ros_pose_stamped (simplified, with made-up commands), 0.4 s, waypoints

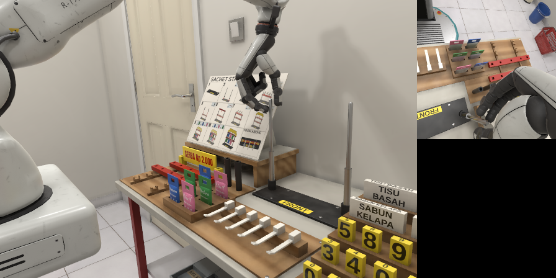R 748 81 271, 28 -32 -91, -58 69 -42, 19, tips 21 47 177, 34 87 178, 9 87 178, -14 57 93, -30 56 85. Base. Camera 89 -515 376, 57 79 -22, 80 -60 -7
pose: {position: {x: 0.7483, y: 0.0811, z: 0.2707}, orientation: {x: -0.335, y: 0.917, z: -0.204, w: 0.076}}
gripper: {position: 0.0190}
thumb: {thumb_x: 0.0213, thumb_y: 0.0466, thumb_z: 0.1767}
index: {index_x: 0.0342, index_y: 0.0868, index_z: 0.1778}
middle: {middle_x: 0.0091, middle_y: 0.0868, middle_z: 0.1779}
ring: {ring_x: -0.0138, ring_y: 0.0567, ring_z: 0.0935}
little: {little_x: -0.0303, little_y: 0.0557, little_z: 0.0849}
base: {forward: 0.0000, left: 0.0000, turn_left: 0.000}

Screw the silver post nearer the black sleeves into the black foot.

pose: {position: {x: 0.7478, y: 0.0813, z: 0.2708}, orientation: {x: -0.332, y: 0.918, z: -0.204, w: 0.072}}
gripper: {position: 0.0113}
thumb: {thumb_x: 0.0213, thumb_y: 0.0516, thumb_z: 0.1767}
index: {index_x: 0.0332, index_y: 0.0828, index_z: 0.1778}
middle: {middle_x: 0.0091, middle_y: 0.0818, middle_z: 0.1779}
little: {little_x: -0.0301, little_y: 0.0557, little_z: 0.0850}
